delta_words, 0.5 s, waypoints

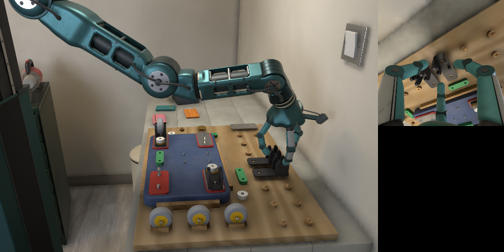R 252 435 807, 0 100 0, -83 0 -55, 60, tips 0 -38 152, 33 19 152, -34 19 153. Base. Camera 1323, -1 40 92, 100 1 0

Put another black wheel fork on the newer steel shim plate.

R down 30 tipaway 0 open 1t500501500i500500500m499500500 B500500500
